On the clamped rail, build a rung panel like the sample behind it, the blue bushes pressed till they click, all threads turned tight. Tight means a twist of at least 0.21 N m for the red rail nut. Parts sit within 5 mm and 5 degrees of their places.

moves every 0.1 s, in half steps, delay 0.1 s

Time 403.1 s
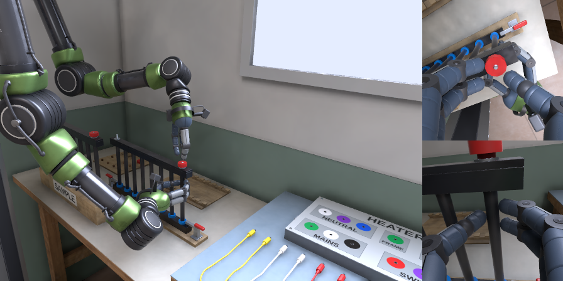C520 R482612458557500582582500443015t500484646i512516646m488516646e409545404 L482585461502600503530502405021t500521644i512482646m488484646e394541500

R478498475m500504500 L469450549534520482500t500503501m500493501
R469498461 L466458552536522484500t500502501
R465498456 L466460552537522482500
R469498464 L466462552539522483500
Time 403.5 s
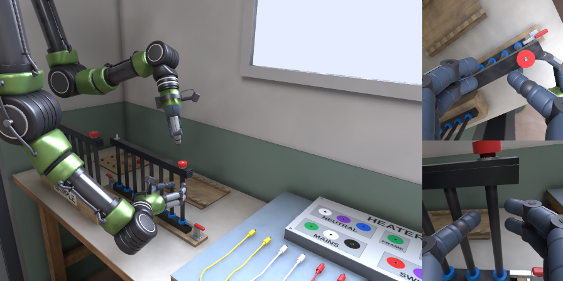C520 R478612453557500582582500443025t500478646i512521646m488520646e407545404 L477576470514596522519520404032t500525645i512476647m488476647e388543500

R483498479 L466462552539520483500m500499500
L467462550536520484500
Rm500501501 L468464553536520484500
L468464553536522484500
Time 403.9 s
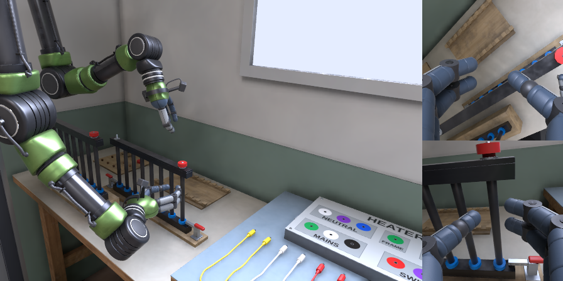C520 R475612449557500582582500443025t500478646i512521646m488520646e404545404 L472569479528587541510540409033t500525645i512475647m488475647e380544502

L466464552537522482500
L466464552537522482500
L466464552537522482500
L468464553537520482500
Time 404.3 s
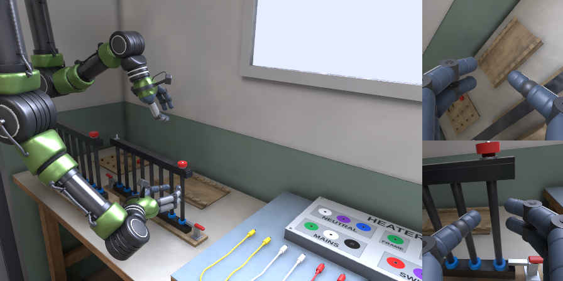C520 R475612449557500582582500443026t500478646i512521646m488521647e404545404 L467562489544572554503559419033t500525645i512475647m488475647e370545506

L466464552537520482500
L468464553537520482500
L467464555537522482500
L467464555537522482500
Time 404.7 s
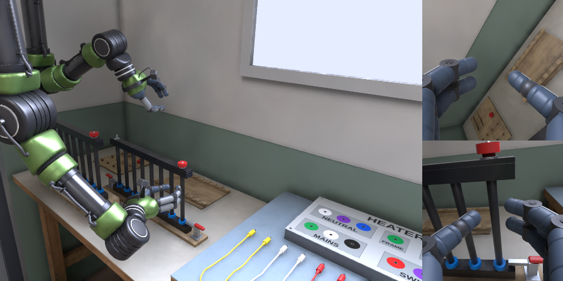C520 R475612449557500582582500443026t500478646i512521646m488521647e404545404 L462555499559553561501575434033t500525645i512475647m488475647e359545511

L465464554537522482500
L465464554537520482500
L468464553537520482500
R497500500 L467464555537520482500
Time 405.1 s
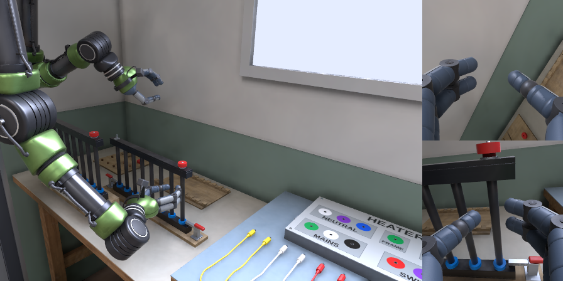C520 R475612449557500582582500443026t500478646i512521646m488521647e404545404 L456548509572531562502588453033t500525645i512475647m488475647e344542519

L467466555537522482500
L468466556537522482500
L468464556537522482500
L470464554537520482500
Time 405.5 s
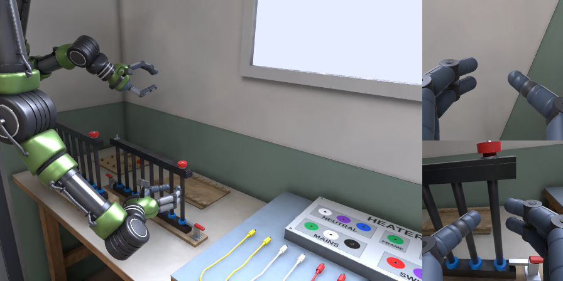C520 R475612449557500582582500443026t500478646i512521646m488521647e404545404 L451542519583509556507596473033t500525645i512475647m488475647e327536524

L470464554537522482500
L469468552535522481500
L472470547531520483500
L475474539527516485500
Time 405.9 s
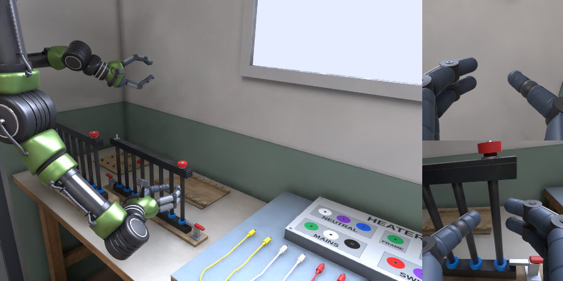C520 R475612449557500582582500443026t500478646i512521646m488521647e404545404 L446535529589489544516599494033t500525645i512475647m488475647e309526515

L483476532522514489500
L486480527518510491500
L491484520515506493500
L493490514509504494500
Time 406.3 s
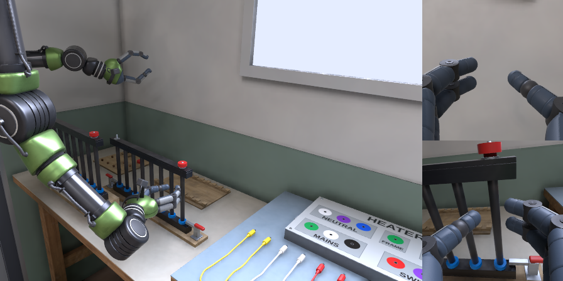C520 R475612449557500582582500443026t500478646i512521646m488521647e404545404 L443531534591477534522597505033t500525645i512475647m488475647e305522491

hold
hold
hold
hold
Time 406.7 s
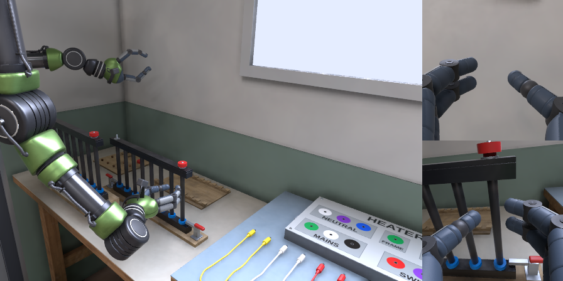C520 R475612449557500582582500443026t500478646i512521646m488521647e404545404 L442530536591475533524597507033t500525645i512475647m488475647e307521484

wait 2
L501500498
R501500498
L501502498
hold
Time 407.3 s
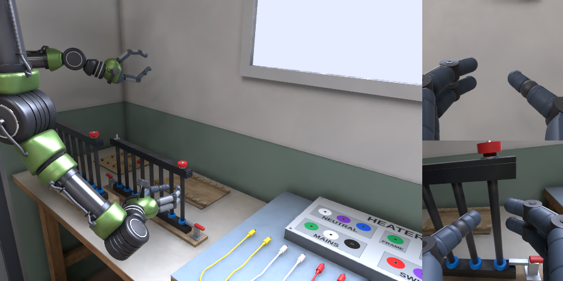C520 R475612449557500582582500443026t500478646i512521646m488521647e404545404 L442530535591475532524597507033t500525645i512475647m488475647e307521485

L500500500
hold
hold
R500468500t500496500i500504501m500503500
R500436500
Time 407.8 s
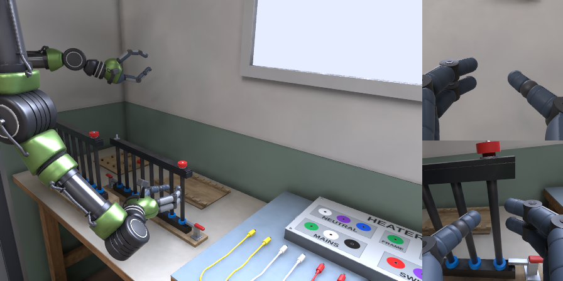C520 R475612449557500582582500443026t500478646i512521646m488521647e404545404 L442530535591475532524597507033t500525645i512475647m488475647e307521485

R497400500
R497382500i500501500
R497372500
R500374500
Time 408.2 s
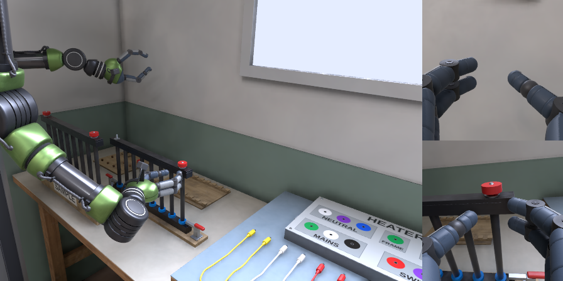C520 R475597449557501582582500443033t500475646i512524647m488524647e391545406 L443530535591475533524597507033t500525645i512475647m488475647e307521485

R500392500
R501414498
R500448500
hold
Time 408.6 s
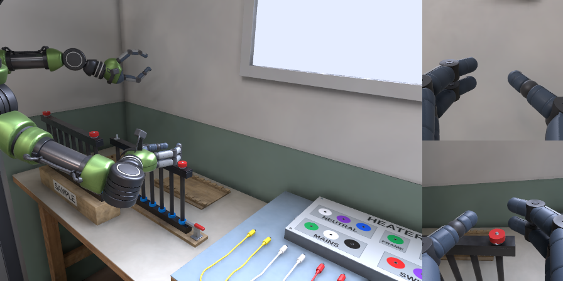C520 R475578449557501582582500443033t500474646i512524647m488524647e380542409 L442530535591475533524597507033t500525645i512475647m488475647e307521485

hold
hold
hold
B501501503
B506505513
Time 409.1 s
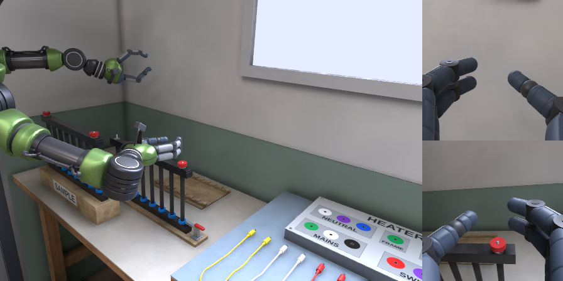C520 R475575449557500582582500443033t500474646i512524647m488524647e379542409 L442530535591475532524597507033t500525645i512475647m488475647e307521485

B512511528
B518516542
B522521554
B526524563
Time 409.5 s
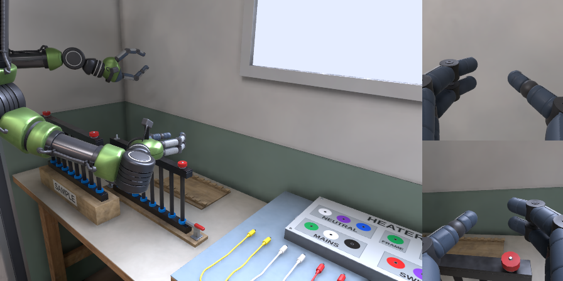C520 R477574462551499586586500449033t500474646i512524647m488524647e385542415 L438530545588474539524597510033t500525645i512475647m488475647e307521486

B528527569
B529528572
B529529572
B527527569
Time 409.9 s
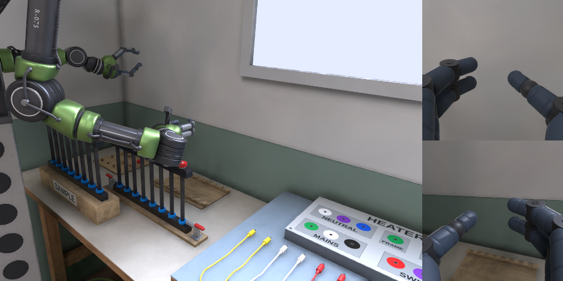C520 R480575501532500595595500468033t500474646i512524647m488524647e398542435 L424530574579475557521597514033t500525645i512475647m488475647e308521488

B525524562
R498498497 B521520553
B517516542
B512511529
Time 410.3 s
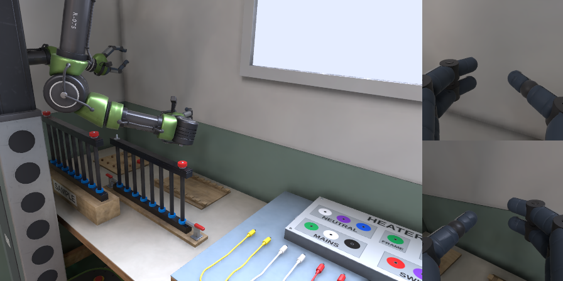C520 R474575536514500599599500486033t500474646i512524647m488524647e407542456 L405530598566475570518597517033t500525645i512475647m488475647e308521491

B506505514
hold
hold
hold
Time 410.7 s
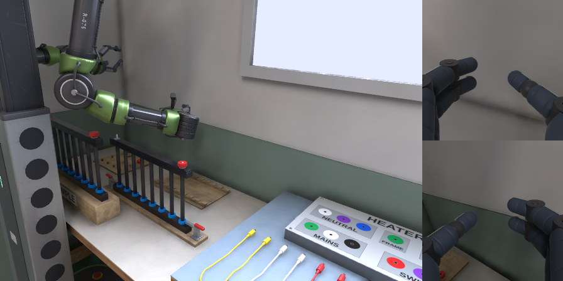C520 R471575545508500600600500492033t500474646i512524647m488524647e408542462 L399530604562475574517597518033t500525645i512475647m488475647e307521491

hold
hold
hold
hold
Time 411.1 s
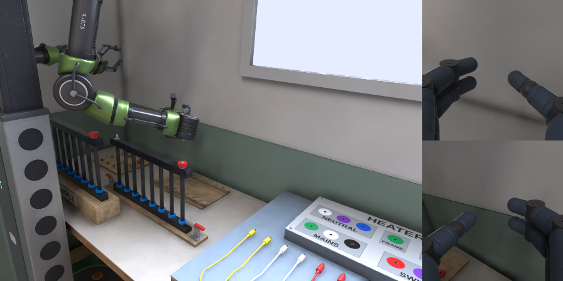C520 R471575544508500600600500492033t500474646i512524647m488524647e408542461 L399530602562475574517597519033t500525645i512475647m488475647e307521491

hold
hold
R492504512502494490500
R486508531504486480500
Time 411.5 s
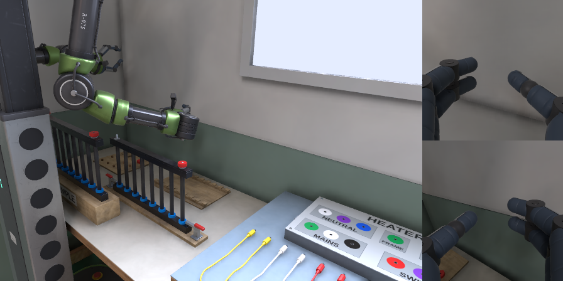C520 R471575545508500600600500492033t500474646i512524647m488524647e408542462 L399530603562475574517597519033t500525645i512475647m488475647e307521491

R475512547506480471500
R471514556507476468500
R463516557508474465500
R460514556511474466500
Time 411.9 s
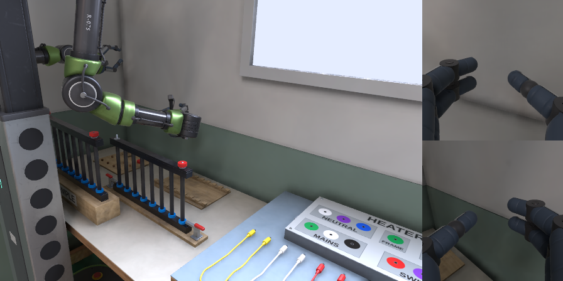C520 R467576552498496600599485502033t500474646i512524647m488524647e414543461 L399530603562475574517597519033t500525645i512475647m488475647e307521491

R455512554513472465500
R451512551513472467500
R446510549513472467500
R443510549516472468500
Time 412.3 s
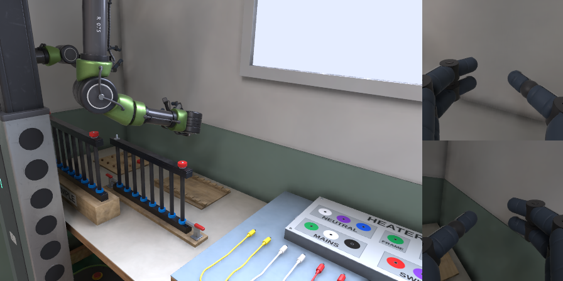C520 R459579562479491597592464516033t500474646i512524647m488524647e422545463 L399530603562475574517597519033t500525645i512475647m488475647e307521491

R440510546516470468500
R436510543517470470500
R434510539518470472500
R431510537518470472500
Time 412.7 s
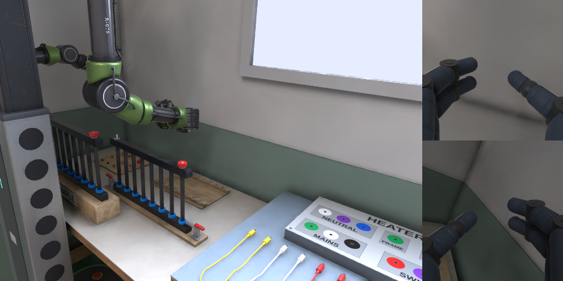C520 R447581570460487591579444527033t500474646i512524647m488524647e429545466 L399530603562475574517597519033t500525645i512475647m488475647e307521491

R430508535518468472500
R428510531520468473500
R427510527521468475500
R425512524521468475500
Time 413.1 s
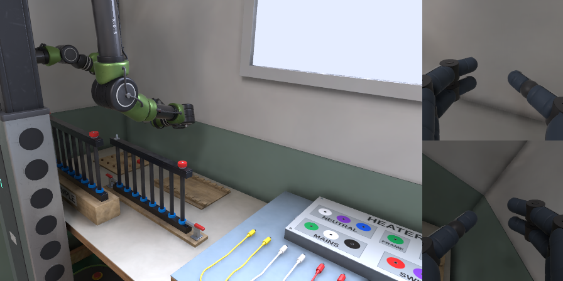C520 R434582577441485579562429533033t500474646i512524647m488524647e433545472 L399530603562475574517597519033t500525645i512475647m488475647e307521491

R425514519520470473500
R428516516520470473500
R430520511520470473500
R434524509520470473500
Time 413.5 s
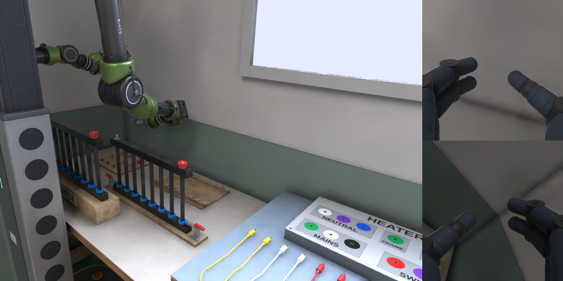C520 R420585580425486564543416532033t500474646i512524647m488524647e436545478 L399530603562475574517597519033t500525645i512475647m488475647e307521491

R438530505520472471500
R442532503521472470500
R446536498521472470500
R453538498521474468500
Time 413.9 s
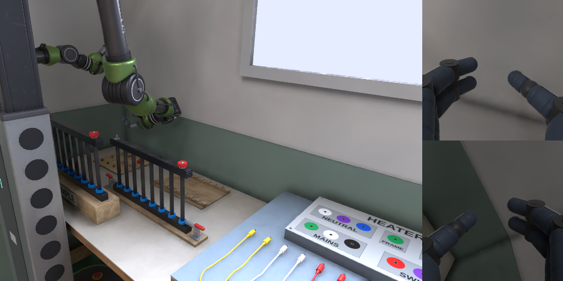C520 R409590581413493548522406526033t500474646i512524647m488524647e436544483 L399530603562475574517597519033t500525645i512475647m488475647e307521491

R460542494521474468500
R466544494520476467500
R472546493520476467500
R478550490520476467500
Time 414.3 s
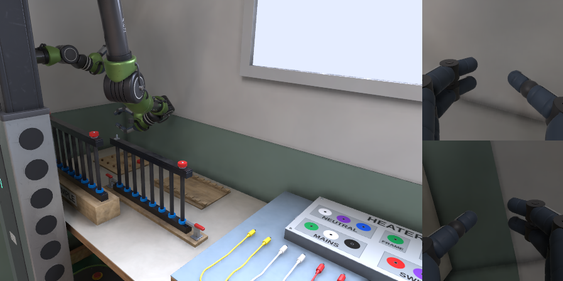C520 R401598581406505533499401515033t500474646i512524647m488524647e436544487 L399530603562475574517597519033t500525645i512475647m488475647e307521491

R485550492520476467500
R492550493520478467500
R498550492519478465500
R505550491519478465500
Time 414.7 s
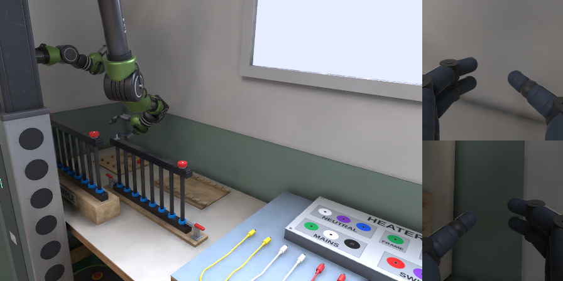C520 R397608579405522520478403501033t500474646i512524647m488524647e435543490 L399530603562475574517597519033t500525645i512475647m488475647e307521491

R507548492519476465500
R510546493520476467500
R513544494518476467500
R515544493518476467500
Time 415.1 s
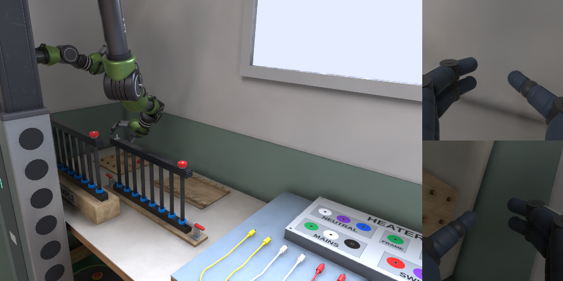C520 R399617578409540510459410485033t500474646i512524647m488524647e434543491 L399530603562475574517597519033t500525645i512475647m488475647e307521491

R515540495518474467500
R516538497518474467500
R517534499518474467500
R520534500518472467500
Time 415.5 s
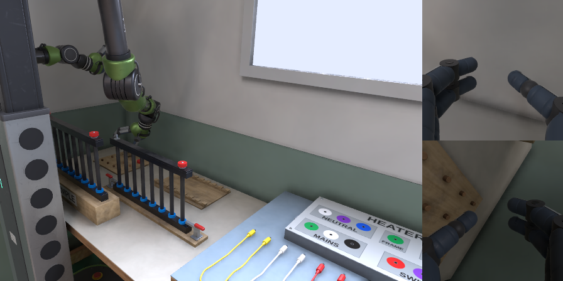C520 R402625577418557501446423467033t500474646i512524647m488524647e433543492 L399530603562475574517597518033t500525645i512475647m488475647e307521491

R521530501518472467500
R521528501516470468500
R521526503517470470500
R522524505517470470500
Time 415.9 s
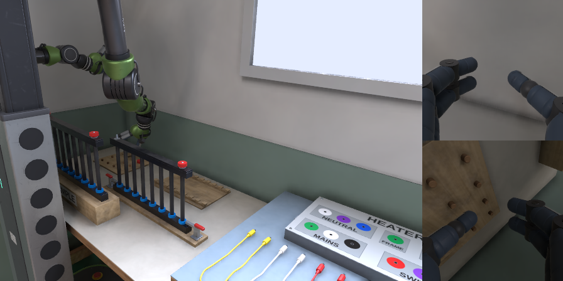C520 R406632577431573495439439449033t500474646i512524647m488524647e432542493 L399530603562475574517597519033t500525645i512475647m488475647e307521491

R523522507517470470500
R523518507517470470500
R522516510515470471500
R522514510515470471500
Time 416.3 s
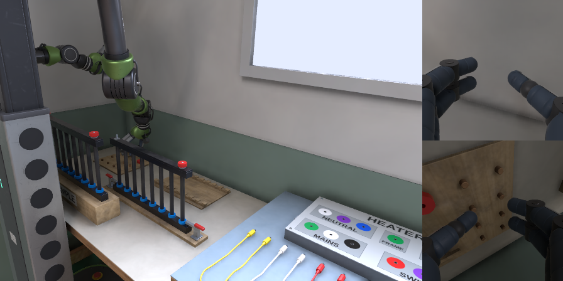C520 R410636578447585492441456432033t500474646i512524647m488524647e431542494 L399530603562475574517597518033t500525645i512475647m488475647e307521491

R522510514515468471500
R520508515515468471500
R519506518515468471500
R519504518515468471500
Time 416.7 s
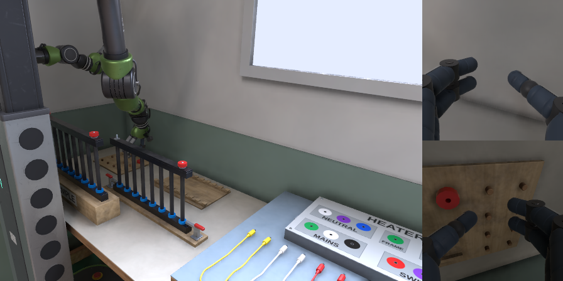C520 R414639581466593491449473418033t500474646i512524647m488524647e430542495 L399530603562475574517597519033t500525645i512475647m488475647e307521491

R517502518513468472500
R516500519513468472500
R515498522513468472500
R515500522514468474500
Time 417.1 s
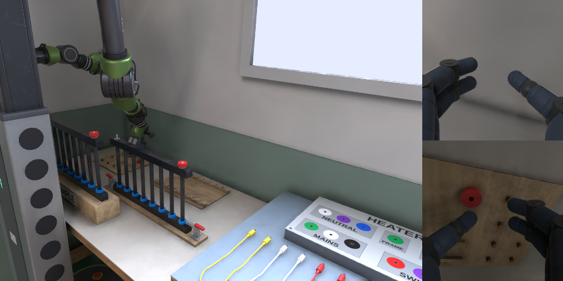C520 R418639584484599494464489407033t500474646i512524647m488524647e429542496 L399530603562475574517597519033t500525645i512475647m488475647e307521491

R510516517510474480500
R507534510507484486500
R504532503503492492500
R501516502
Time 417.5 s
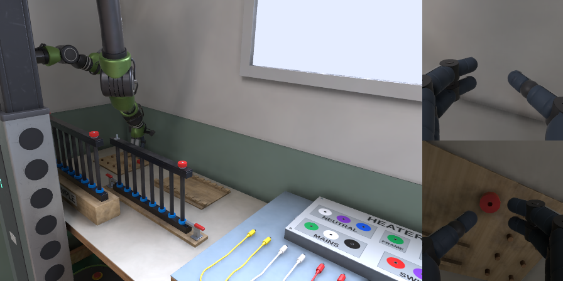C520 R421642588499600499479499402033t500474646i512524647m488524647e428541498 L399530603562475574517597519033t500525645i512475647m488475647e307521491

hold
hold
hold
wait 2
R499512498
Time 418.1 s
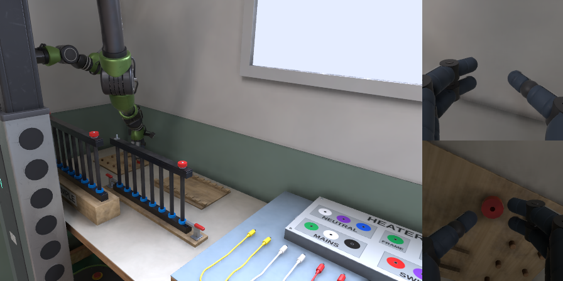C520 R421644588500600500480500402033t500474646i512524647m488524647e427540500 L399530603562475574517597519033t500525645i512475647m488475647e307521491

R499524498
R500530500
R500526500
hold
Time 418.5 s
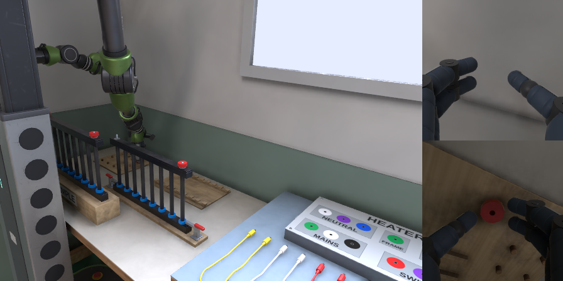C520 R421648588500600500480500402033t500474646i512524647m488524647e427539504 L399530603562475574517597518033t500525645i512475647m488475647e307521491

R501506497501500502500
hold
hold
hold
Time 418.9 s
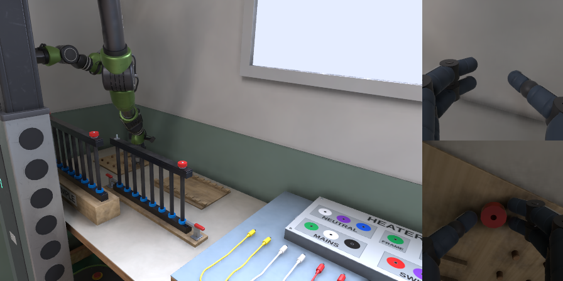C520 R421650589499600500480500402033t500474646i512524647m488524647e427538506 L399530603562475574517597518033t500525645i512475647m488475647e307521491

hold
Rt500505500i500495500m500495500 Lt500497500i500504500m500504500
Rt500511500m500494500 L500502500498500501500t500496499i500504499m500504499
Rt500505500i500495500 L498526505489496501500t500498500i500503500m500503500
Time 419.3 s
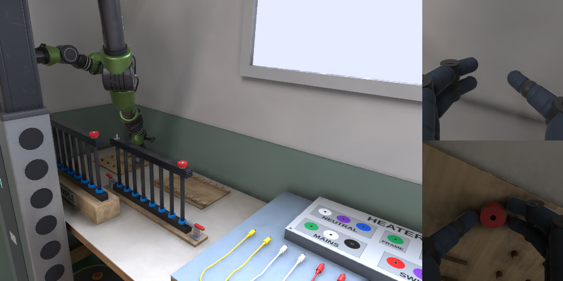C520 R421650589499600500480500402029t500477646i512522647m488522647e427538506 L399530603562475574517597518030t500524645i512477647m488477647e307521491

Rt500506500i500494500m500494500 L497558512478492499500t500495499i500504499m500504499
Rt500502499i500498499m500498499 L496586520469488499500t500488496i500510497m500510497
Rt500510496i500494497m500493497 L491602524462486500500t500498500i500502500m500502500
Rt500518492i500488495m500488495 L489610523459484502500t500504502i500497501m500497501
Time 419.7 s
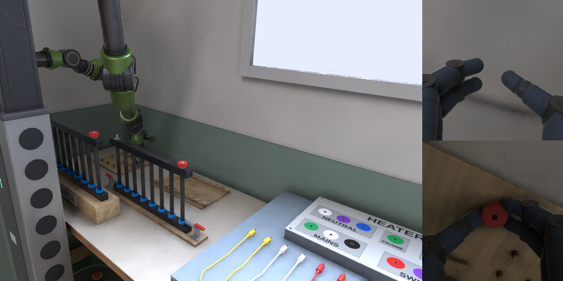C520 R421650588499600500480500402021t500481646i512519647m488519647e427538506 L398541606558485580517598506015t500516643i512484645m488484645e309523493

R500496500t500522490i500484494m500483494 L487612519457482502500m500495502
R500474500 L484610514457480502500
R499446498502500499500t500517493i500485495m500486495 L483610510459480502500
R499420489509500496500t500513495i500488496m500489496 L479606507460480503500
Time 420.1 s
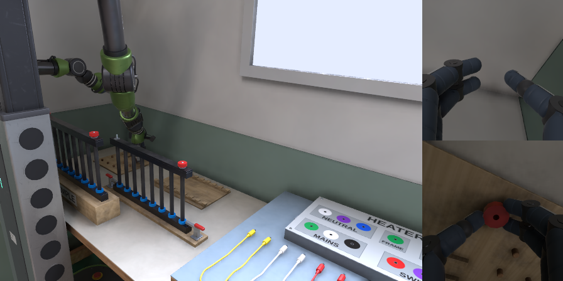C520 R421647589500600500480500402017t500484644i512519646m488517646e427539505 L395562610549508587517597482025t500522646i512479646m488480647e313527496

R499404478520502491500t500514495i500487496 L479604503460478503500
R498402468530502488500t500516493i500485495m500487495 L478602499460478503500
R499404461537504489500t500518492i500483494m500485494 L476600496460476505500
R500400458541504490500t500519491 L472598493461476507500
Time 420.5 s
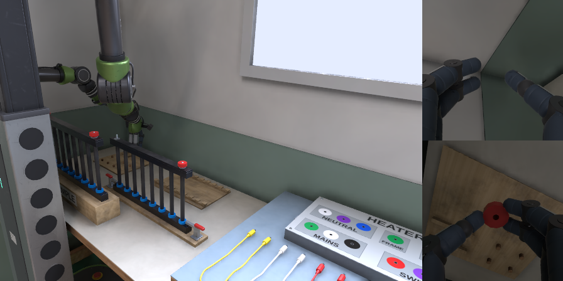C520 R421631586505599513480514403018t500484644i512519646m488518646e429544486 L391582611537531588519590461026t500522646i512479646m488479647e318531500

R500394458542504491500 L473594490461476507500
R500386458543502493500m500485494 L472592487461476507500
R499384456542500496500 L471588485462474509500
R500382453539500498500 L468584479462474509500
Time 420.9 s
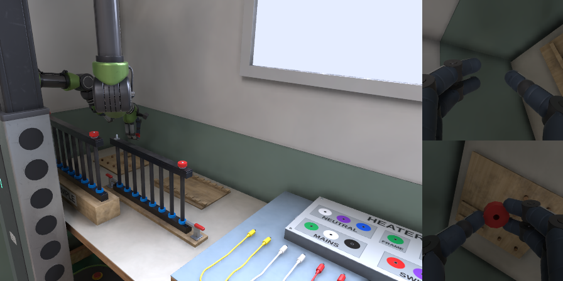C520 R421611579510592538479539410017t500484644i512520646m488517646e433545464 L386600609522552582523579444026t500522646i512479646m488479647e322535504

R500382452535500499500 L468580478463474511500
R501386445529500500500 L466576474463474511500
R503392435522498501500 L468572473464474512500
R503404421512498501500 L466568470465472514500
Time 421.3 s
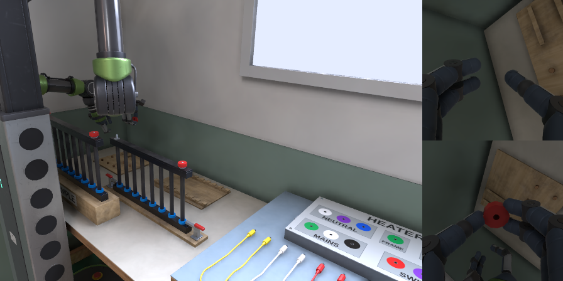C520 R421590570511583555479556420017t500484644i512520646m488517646e440542447 L380615605506571570529566431026t500522646i512479646m488479647e326537508

R503422408499500503500 L465564468465472514500
R501450398483498501500t500518492i500482493 L466558465467472513500
R498480395470494501500 L465552463467474515500
R492504402462490500500 L466546461468474517500
